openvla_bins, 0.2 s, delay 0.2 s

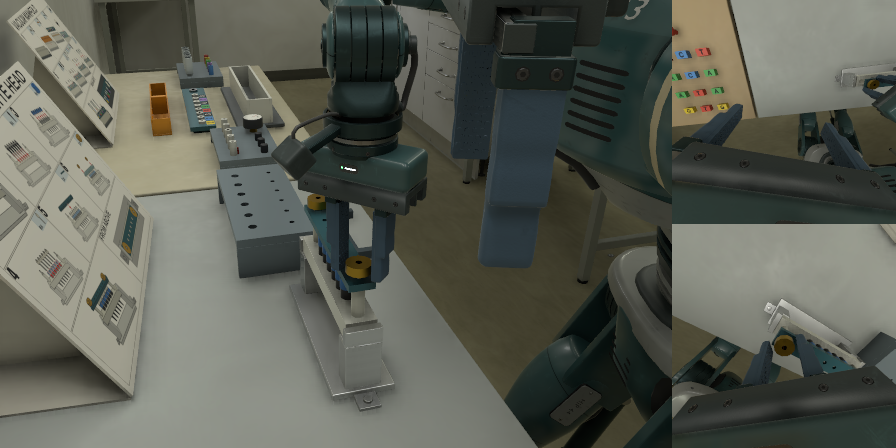R 23 37 611, 0 89 46, -86 -23 45, 34. L 72 -22 300, 0 89 46, 7 -45 89, 110. Base. Camera 458, 0 -89 -46

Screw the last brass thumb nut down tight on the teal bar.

128 128 128 128 128 128 79 128 128 128 128 128 128 255 128 128 128
